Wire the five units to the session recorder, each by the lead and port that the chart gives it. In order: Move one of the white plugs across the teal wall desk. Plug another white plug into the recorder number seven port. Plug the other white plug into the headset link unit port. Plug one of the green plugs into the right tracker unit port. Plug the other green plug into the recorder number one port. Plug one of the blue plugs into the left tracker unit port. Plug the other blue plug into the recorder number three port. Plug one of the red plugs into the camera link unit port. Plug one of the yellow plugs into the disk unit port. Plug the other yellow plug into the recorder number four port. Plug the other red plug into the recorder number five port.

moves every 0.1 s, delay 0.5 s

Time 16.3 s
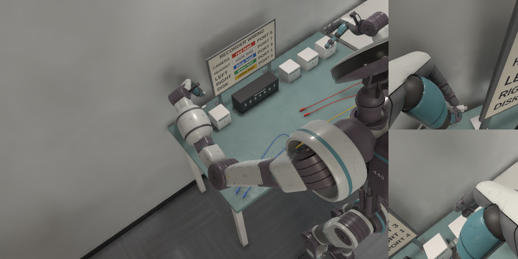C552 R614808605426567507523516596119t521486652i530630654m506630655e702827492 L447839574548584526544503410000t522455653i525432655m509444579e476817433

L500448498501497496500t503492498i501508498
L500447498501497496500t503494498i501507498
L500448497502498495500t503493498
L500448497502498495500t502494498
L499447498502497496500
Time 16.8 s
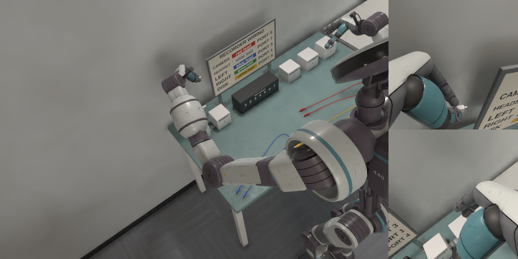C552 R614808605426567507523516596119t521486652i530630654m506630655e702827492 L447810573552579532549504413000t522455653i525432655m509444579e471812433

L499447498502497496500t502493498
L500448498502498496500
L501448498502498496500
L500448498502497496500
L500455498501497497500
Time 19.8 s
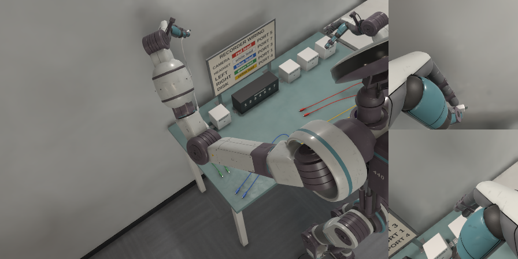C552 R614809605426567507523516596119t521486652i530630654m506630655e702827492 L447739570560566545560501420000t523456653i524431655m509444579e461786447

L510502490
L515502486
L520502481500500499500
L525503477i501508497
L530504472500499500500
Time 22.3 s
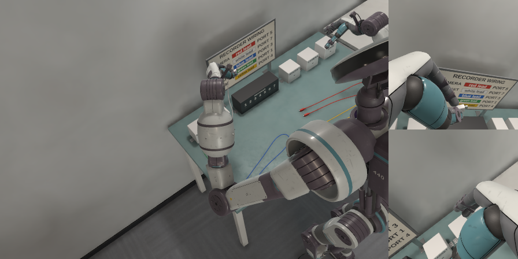C552 R614808605426567507523516596119t521486652i530630654m506630655e702827492 L494772530558565548563501423000t523456653i525432655m509444579e477827409

L531534517499498501500t502492498
L531537517499498501500t502493498
L531537516500498501500t501492498
L532539516500497502500t501490498i501509497
L532540516499496502500t502489497i502511496
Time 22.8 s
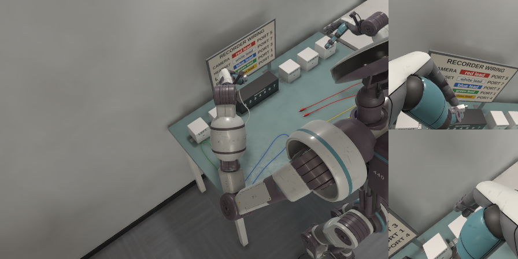C552 R614809605426567507523516596119t521486652i530630654m506630655e702827492 L505788536558566548563500423000t523456653i525432655m509444579e487835407

L532540516498496502500t502487496i502513495
L532540517498496502500t502486495i502514494e531511500
L532539517498495502500t503484495i503516494e517505500
L532539517498494502500e505501502
L531538517498492502500e505501506
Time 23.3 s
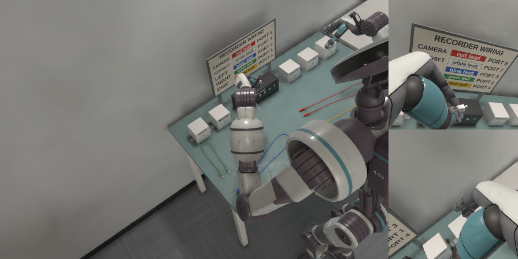C552 R614809605426567507523516596119t521486652i530630654m506630655e702827492 L522808545555567549566500425000t523456653i525432655m509444579e503844406

L532538517497491502500t502485495e503499513
L533536518497490503500e498496520
L533536518496488503500e500494526
L532536519495487503500e519499527
L531535519496487503500e539504525
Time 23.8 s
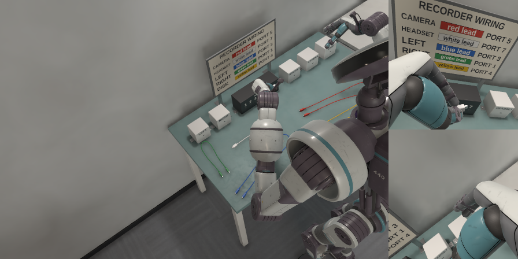C552 R614809605426567507523516596119t521486652i530630654m506630655e702827492 L539830554548571551572500431000t523455653i525432655m509444579e514848407

L532536518495487503500e548505522
L531534518495488503500e548503523
L528531518496488503500e539497527
L525531517496488502500e523492532
L521525517496488502500e510485538
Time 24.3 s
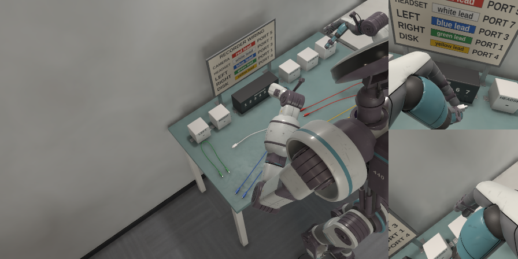C552 R614808605426567507523516596119t521486652i530630654m506630655e702827492 L555850564534576555585500447000t523455653i525432655m509444579e518847418

L518524516495489502500e505483539
L514520515496491501500e505483535
L510518512497492500500e506485530
L507513510498493500500e504485526
L505513507497495500500e502486522
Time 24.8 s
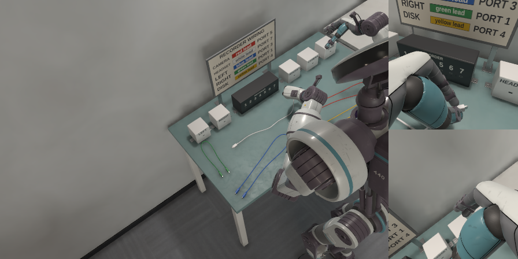C552 R614808605426567507523516596119t521486652i530630654m506630655e702827492 L571870575516582555595502470000t523456653i525432655m509444579e540845436

L504511506498496500500e501489517
L502509504e500492513
L502507502499499500500t503487496i502513495e498495509
L501504501t502492498i500508497e495495507
L501504500t501494499i500507498e494496506
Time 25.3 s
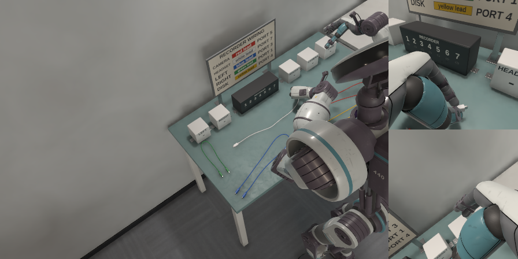C552 R614809605426567507523516596119t521486652i530630654m506630655e702827492 L576879581506584553599503485000t523455653i525432655m509444579e542838449

L500502500e494496505
Lt502493498e496497503
hold
hold
hold
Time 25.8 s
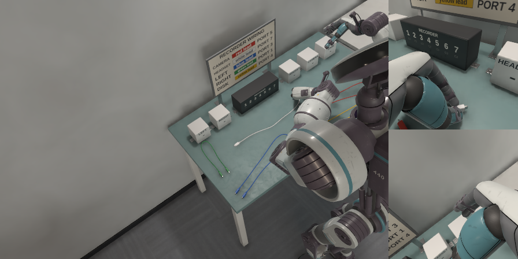C552 R614809605426567507523516596119t521486652i530630654m506630655e702827492 L577884583503585552599503490000t523456653i525432655m509444579e542834455

L500500500
Lt501495498i501505498
Lt500498499i500502499
Lt500501500i500499500
hold
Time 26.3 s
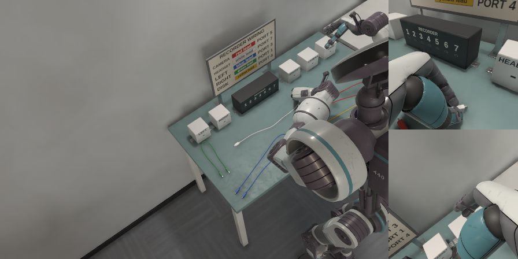C552 R614809605426567507523516596119t521486652i530630654m506630655e702827492 L577884583503585552599503489000t523456653i524431655m509444579e540833457

Lt500501500i500499500
Li500499500
Lt500503500i499497500
Lt500506500i499492500m500501503
Lt499507500i499491500m500500505
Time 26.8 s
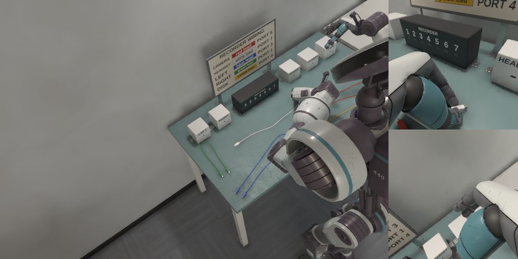C552 R614809605426567507523516596119t521486652i530630654m506630655e702827492 L577884583503585552599503489000t523458653i524430655m509444579e540833457

Lt499504500m500503506
Lt499501500m500501508
Lt499499500m500499505
Lm500499505
hold
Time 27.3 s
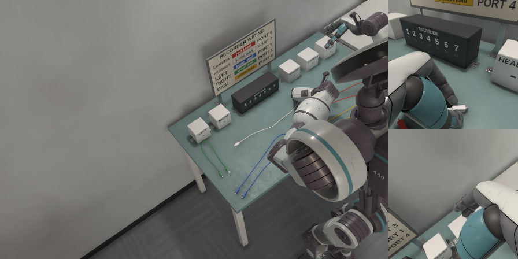C552 R614809605426567507523516596119t521486652i530630654m506630655e702827492 L577884583503585552599503489007t523462653i524425655m509445580e540833457

Lm500500503
Lm500500502
hold
L500498500m500500501e497498503
L500495500t499499500e493495505
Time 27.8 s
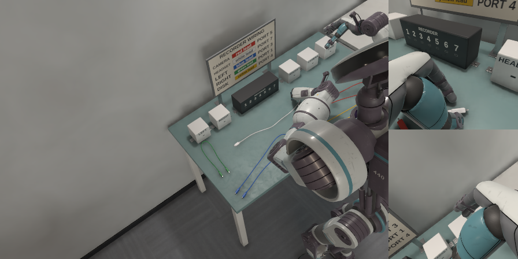C552 R614809605426567507523516596119t521486652i530630654m506630655e702827492 L577884583503585552599503489011t522464653i523420655m509446590e540833457

L500491500e491494506
L499487498e489493507
L500484493e484493506
L502480488t500501500e479491507
L503478482e474488508
L503477478e471484509
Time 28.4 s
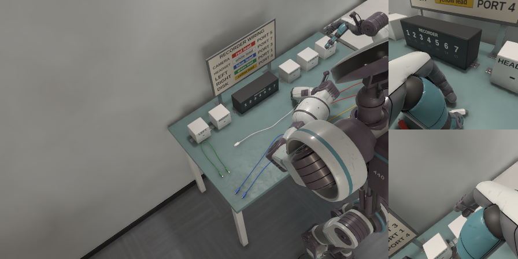C552 R614808605426567507523516596119t521486652i530630654m506630655e702827492 L577883583503585552599503489011t521464653i523420655m509446593e538832458

L504477476e474485508
L503480478e482492502
L503485483e491498499
L502490489
L501495495
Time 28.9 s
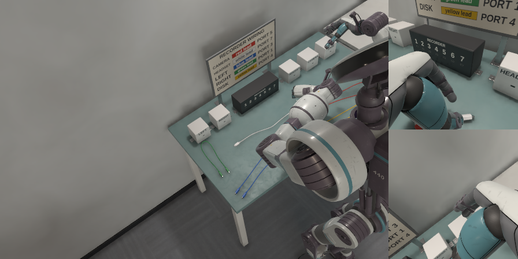C552 R614809605426567507523516596119t521486652i530630654m506630655e702827492 L578873577503585553599503490011t521464653i523420655m509446593e528827461

L500499499
hold
hold
hold
Ri499500500m500492500
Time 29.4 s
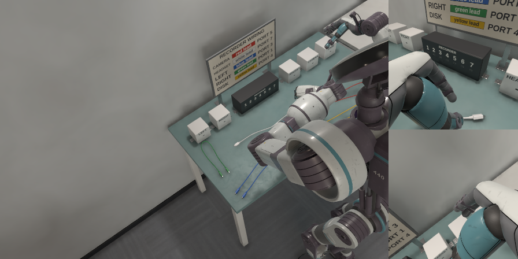C552 R614809605426567507523516596119t521486652i530630654m506630655e702827492 L579864567503585552599503489011t521464653i523420655m509446593e520824462

Ri496500500m500468494
Ri493500499m501439471
Ri493500499m502438446
Rm502464454
hold
Rm501497491
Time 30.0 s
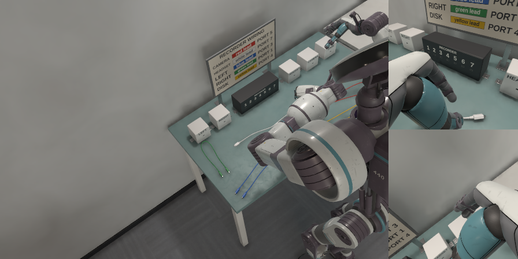C552 R614809605426567507523516596116t521486652i528629654m506616653e702827492 L579864567503585552599503490011t521464653i523420655m509446593e520824462

Rm501499493
hold
hold
R496502497t500502501i500492502 L496498497
R491505493501499499500t500505501i500488502 L490496493
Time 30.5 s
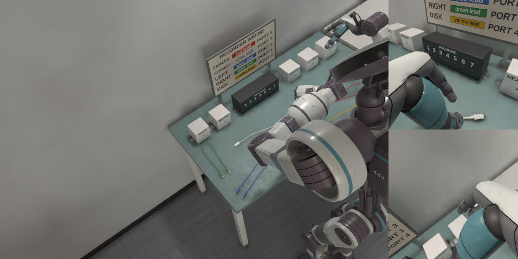C552 R614809605426567507523516596086t521486652i521629653m508555599e702827492 L579864567503585552599503490011t521464653i523420655m509446593e520824462

R484509488501497498500t500508501i500487501 L481494487
R477513483502495497500t500510501i500489500 L472491481e471499485
R469518477502494496500t500511501i500490500 L465488476e462497481
R464521473502494495500i500490499 L460486473e459496476
R462522471502493495500i500490493 L457485471e458496472
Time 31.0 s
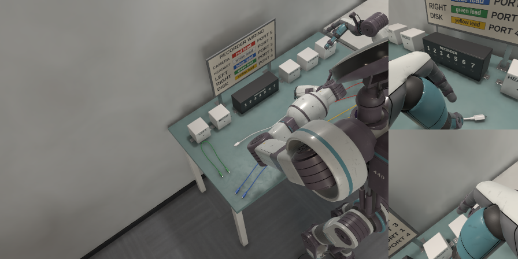C552 R613809604426567507523516596082t521487652i521624654m509555593e702828492 L578864566503585552599503490011t521464653i523420655m509446593e519824462

R463521471503493495500t500502498i502490487 L457484470e458494471
R463523472503493495500t500506499i503491484 L457487470e459493469
R462522472502493495500t500509499i503491488 L457489470e461492467
R462521472502493495500t500508498i502491494 L456490470e462490465
R462522471503492495500t500509492i501491499 L456494470e463489462
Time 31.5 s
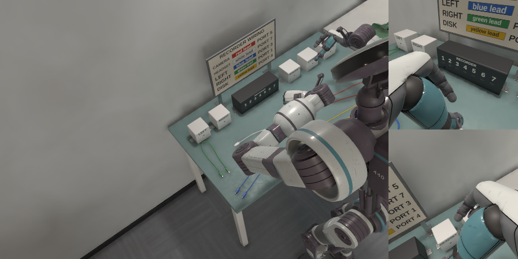C552 R598818593431572502515511598057t522502654i522605654m509555593e699831489 L561858555503585552599503490011t521464653i523420655m509446593e503823453

R462522471503492496500t502511484i500495500 L456496470e465488460
R463521472502493496500t502511483i500495500 L457496470e466486458
R463522472502493495500t501510489i500496500 L457498469e467484457
R462522472503493495500t500510495 L457497470e469481455
R462523471503493495500t500509499 L456496470e471479454
